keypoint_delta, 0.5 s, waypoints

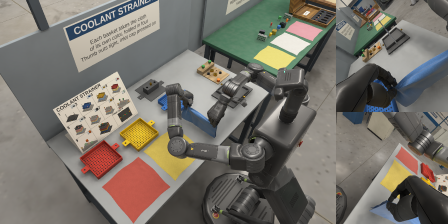R 269 1065 841, 0 100 0, -69 0 -73, 0, tips 15 41 122, 16 55 124, 7 45 63, -10 43 56, -22 41 51. L 114 1065 982, 0 100 0, -68 0 -73, 0, tips 16 -45 122, 25 -56 125, 6 -56 124, -10 -43 56, -22 -42 51. Base. Camera 1188, 0 75 66, 100 0 0

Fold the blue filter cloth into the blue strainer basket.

R515515515500500500500500500t508544468i511456467m500499500r500500500l500500501 L515515515497500497503500503t508457468i493525486m498525485r500500500l501501500 B500500500
